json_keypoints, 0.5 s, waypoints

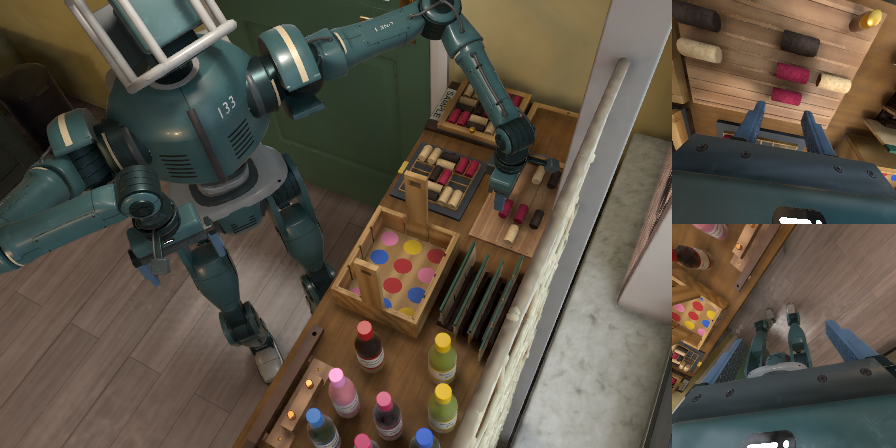R 334 -115 352, 0 0 -100, 0 -100 0, 110. L 319 560 64, -2 0 -100, 59 -81 -1, 51. Base. Camera 968 6 1221, -55 13 -82, 42 90 -13
{"right": {"points": [333.4, -114.9, 471.7, 333.5, -49.8, 351.7, 333.5, -179.8, 351.7]}, "left": {"points": [321.6, 559.3, 183.8, 340.0, 530.9, 63.4, 298.2, 588.4, 64.4]}, "base": [0.0, 0.0, 0.000]}

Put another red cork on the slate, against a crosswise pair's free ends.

{"right": {"points": [333.2, -114.9, 471.7, 333.3, -49.8, 351.7, 333.2, -179.8, 351.7]}, "left": {"points": [331.9, 562.6, 169.8, 350.3, 535.1, 49.0, 308.5, 592.7, 50.6]}, "base": [-0.1, 0.1, 0.000]}
